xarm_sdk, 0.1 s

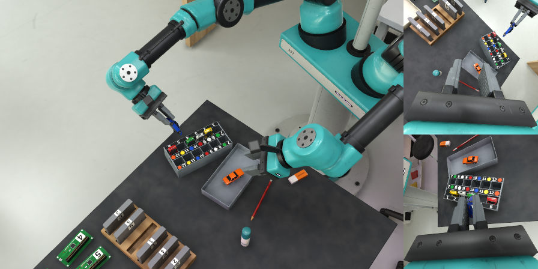R 773 -60 174, -34 72 -60, 94 27 -21, 11. L 719 270 317, 49 -54 -68, -67 -74 11, 33. Camera 1121 681 1332, -29 -46 -84, -82 57 -3
right.set_servo_cartesian([772.6, -59.6, 173.5, -160.7, -50.3, 91.1])
right.set_gripper_position(95)
left.set_servo_cartesian([718.7, 270.1, 317.1, 170.9, -46.3, -35.7])
left.set_gripper_position(302)

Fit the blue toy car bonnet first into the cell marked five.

right.set_servo_cartesian([766.9, -48.5, 179.4, -173.8, -45.5, 112.4])
right.set_gripper_position(0)
left.set_servo_cartesian([718.7, 270.2, 317.1, 170.9, -46.3, -35.7])
